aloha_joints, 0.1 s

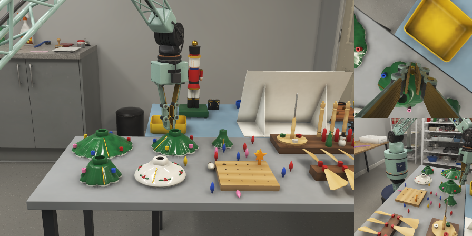R joints -8 50 81 -1 50 -56, 932 119 71, 0 -1 -100, 90 -43 0, 10. Torso joints 16. Base. Camera -134 -677 513, 78 55 -30, 58 -81 1
[-0.135, 0.865, 1.413, -0.011, 0.866, -0.981, 0.06, 0.016, 0.000, 0.000, 0.000]

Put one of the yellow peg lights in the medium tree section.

[-0.131, 0.872, 1.425, -0.002, 0.841, -0.990, 0.13, 0.016, 0.000, 0.000, 0.000]
